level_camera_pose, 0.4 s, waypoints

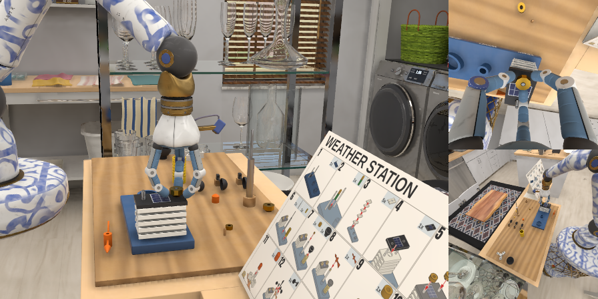R -83 334 914, 0 100 1, -3 1 -100, 32, tips 0 -24 146, 21 12 146, -21 12 146. Base. Camera 1336, 1 27 96, 100 -3 0
R479583479500600501497501400032t500500500i500500500m500500500 B500500500

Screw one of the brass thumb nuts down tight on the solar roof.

R479583478500600500578500438033i500501500m499501500
